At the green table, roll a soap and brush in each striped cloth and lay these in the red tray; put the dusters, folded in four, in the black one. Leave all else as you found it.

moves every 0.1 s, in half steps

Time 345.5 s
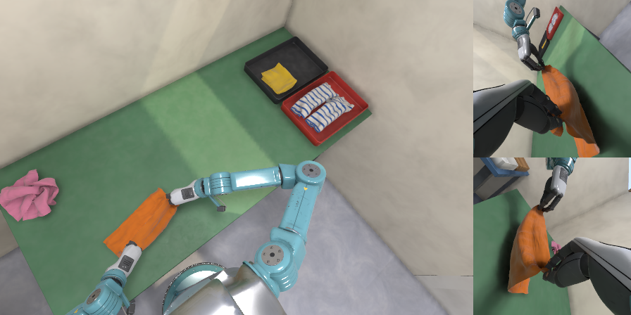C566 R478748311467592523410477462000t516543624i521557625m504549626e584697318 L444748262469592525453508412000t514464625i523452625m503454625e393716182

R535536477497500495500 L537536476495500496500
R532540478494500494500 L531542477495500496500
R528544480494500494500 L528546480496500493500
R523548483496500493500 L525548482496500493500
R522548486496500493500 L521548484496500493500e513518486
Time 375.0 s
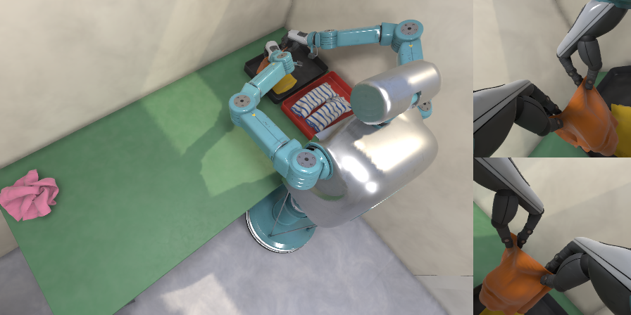C566 R585735494468594513427467559001t517534625i523549625m505550625e683669456 L566735479497593536531535412000t515467625i523452625m504451626e531698379

R497506570508500507500 L494506569508500507500
R497508570508500507500 L494508569508500507500e553496531
R497508570507500505500 L494508569507500505500e558492532
R500518564505500504500 L497516563507500505500e564496529
R504526554505500504500 L502526554506500503500e571504526
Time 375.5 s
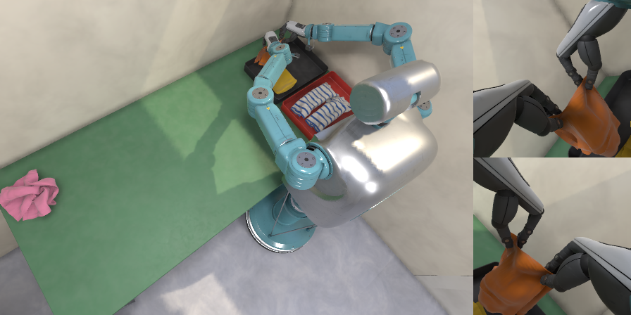C566 R584738512464591518428460557001t517534625i523549625m505550625e676674457 L565738497493591542529542414000t515467625i523452625m504451626e546697387

R509534538 L505532538e567508519
R509532525 L506532524
R505520513 L504522512
hold
R500500500
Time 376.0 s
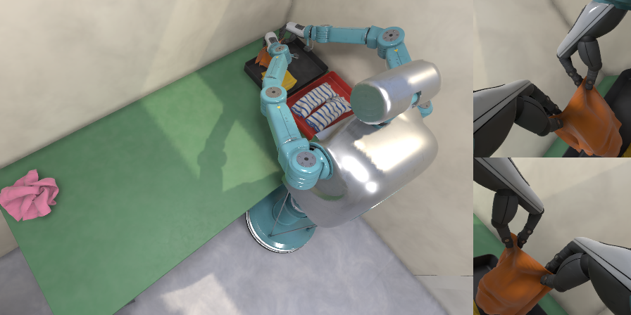C566 R585743517463591519429459557001t517534625i523549625m505550625e674679457 L567743502493590543529543414000t515467625i523452625m504451626e559699390

hold
hold
hold
L497500499
hold
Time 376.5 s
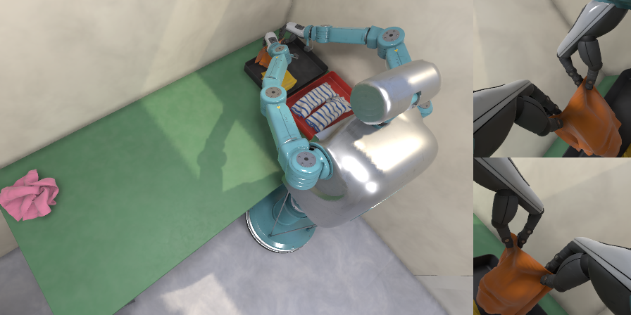C566 R585743517463591519429459557001t517534625i523549625m505550625e674679457 L566743502493590543529543414000t515467625i523452625m504451626e558699390

hold
hold
hold
hold
hold
